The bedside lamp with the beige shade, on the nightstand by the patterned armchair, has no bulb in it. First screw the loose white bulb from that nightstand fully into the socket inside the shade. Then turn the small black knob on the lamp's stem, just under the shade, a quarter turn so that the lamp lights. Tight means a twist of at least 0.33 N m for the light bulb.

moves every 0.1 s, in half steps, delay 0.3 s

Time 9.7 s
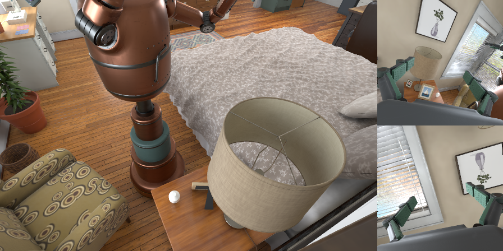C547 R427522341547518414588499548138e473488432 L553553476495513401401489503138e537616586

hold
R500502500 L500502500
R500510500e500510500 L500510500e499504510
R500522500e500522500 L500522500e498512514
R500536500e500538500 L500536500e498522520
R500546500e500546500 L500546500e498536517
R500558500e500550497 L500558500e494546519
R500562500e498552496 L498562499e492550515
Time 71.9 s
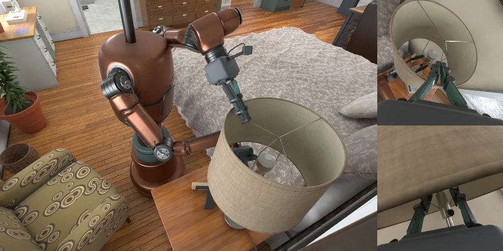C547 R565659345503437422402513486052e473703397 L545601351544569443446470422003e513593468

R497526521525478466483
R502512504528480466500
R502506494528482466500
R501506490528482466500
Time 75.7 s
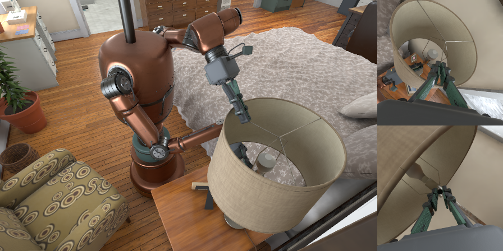C547 R563672347511465407426559468015e467709403 L545601351544569443446469422003e513593468

R497500500480500544500
R497500500480502544500
R496500499480502544500
R496500499482502545500
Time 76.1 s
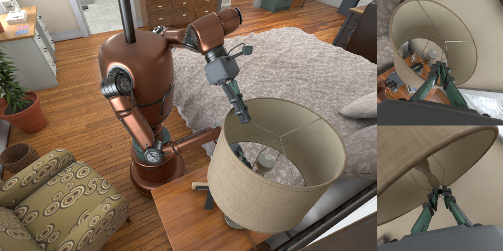C547 R562672347522459412413534463015e460711398 L545601351544569443446469422003e513593468

R496500499482500545500e454498462
R496500499482500545500
R496500499482502545500
R496500499480502544500
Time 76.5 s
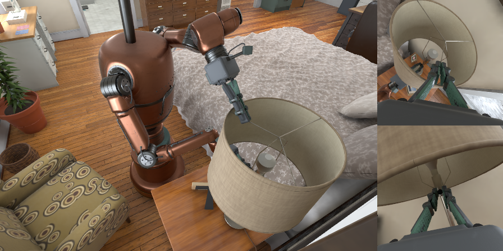C547 R562672346533456416408505461015e452712393 L545601351544569443446469422003e513593468

R496500499480502544500
R496500499480500544500
R496498499482502545500
R496498499482502545500
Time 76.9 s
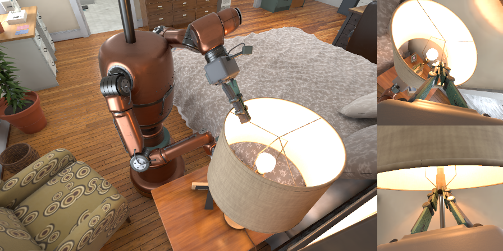C547 R562672346545457421411477462015e445711387 L545601351544569443446469422003e513593468

R496498499482502545500e466474451
R496498499482500542500
R496498499483500538500
R497498500486500531500
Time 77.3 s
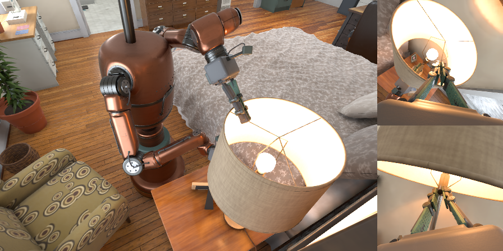C547 R561672346555462426420450466015e438709380 L545601351544569443446469422003e513593468

R497498500489502522500
R497500500492502515500
R497500500495502509500
hold
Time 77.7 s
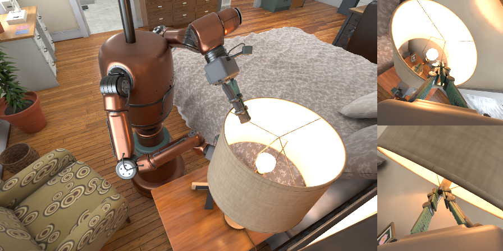C547 R561672346564468430434431471015e433704372 L545601351544569443446469422003e513593468

hold
hold
R497498500500500500519 L499498502500500500527
hold
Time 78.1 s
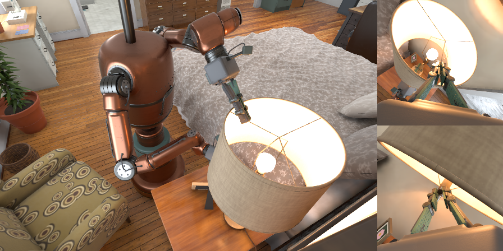C547 R561672346565470430437427473015e432702370 L545601351544569443446469422003e513593468

hold
hold
hold
hold
R500500503 L500498503
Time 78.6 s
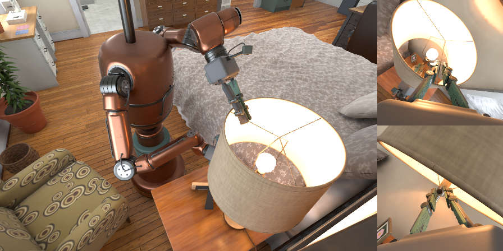C547 R561672346565470430437427474027e432702369 L545600351544569443446469422018e513593468

R489504512 L496486510
R479510527 L494470516
R465516549 L491448529
R456516571 L484432539
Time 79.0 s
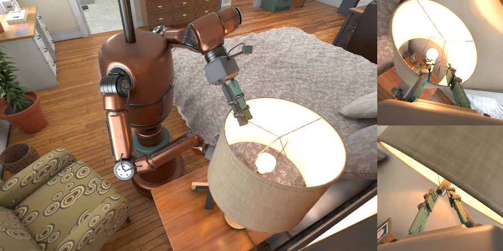C547 R561672346565470430437427474035e432702369 L545600351544569443446469422033e513593468

R451518590 L476418551
R452518604 L468414557
R452520609 L464418559
R455520612 L461430554
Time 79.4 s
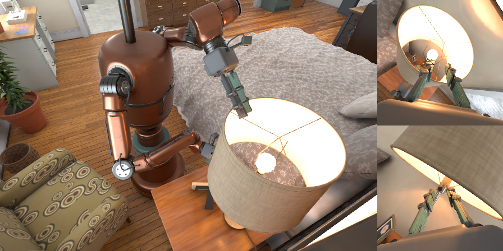C547 R555675354565470430438427473035e427706374 L543592356544569443446469422033e514588471

R457518606 L466446545
R461516593 L475462534
R469512574 L486478519
R477510554
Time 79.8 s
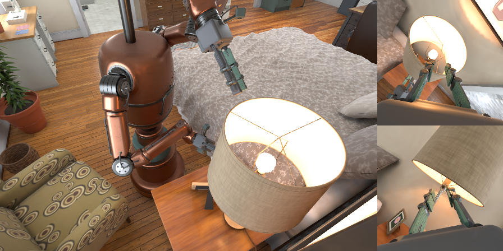C547 R548678370565470430438427473035e424711381 L538580364544569442446469422033e516583474

R488504532
hold
R499500504
L500500503
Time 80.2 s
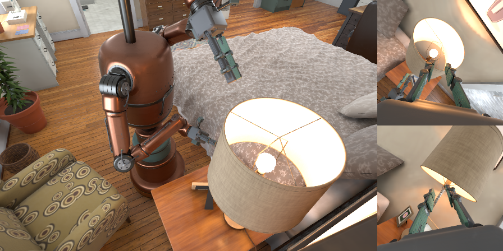C547 R542680385565470430438427473035e420716390 L535575369544569443446469422033e516581476

hold
hold
hold
hold
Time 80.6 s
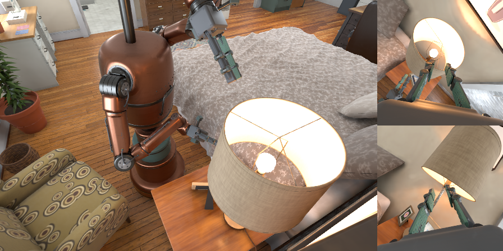C547 R541680386565470430437427473035e420716390 L535575369544569443446469422033e516581476

R500500500
hold
hold
hold
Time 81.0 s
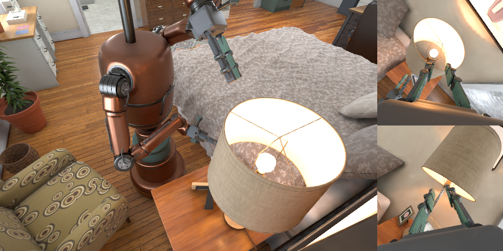C547 R541681386565470430437427473035e420716390 L535575369544569443446469422033e516581476

R500500500
hold
hold
hold
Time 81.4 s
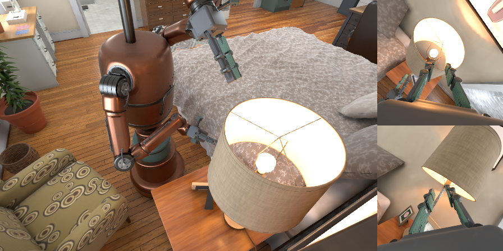C547 R541681386565470430437427473035e420716390 L535575369544569443446469422033e516581476

done
